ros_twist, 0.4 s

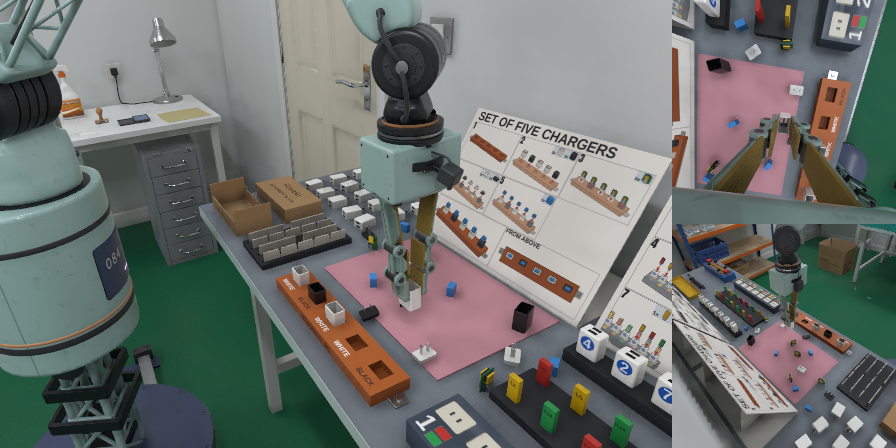R 707 -253 98, 2 0 -100, -90 -44 -2, 21. Base. Camera 573 -895 536, 3 89 -45, 100 -6 -5

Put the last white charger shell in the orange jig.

twist: {linear: {x: -0.186, y: -0.084, z: -0.048}, angular: {x: 0.00, y: -0.01, z: -0.03}}
gripper: {position: 0.000}
cmd_vel: {linear: {x: 0.000, y: 0.000}, angular: {z: 0.000}}
